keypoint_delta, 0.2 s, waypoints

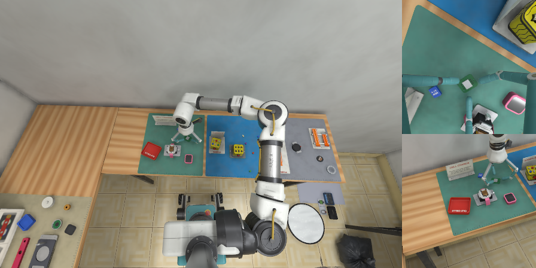R -78 919 368, 0 100 0, -5 0 -100, 46, tips 0 -29 167, 25 15 167, -26 15 167. Camera 913, 0 92 40, 100 0 0

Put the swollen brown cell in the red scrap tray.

R499495499500500490501500512t500508500i496497500m507496500
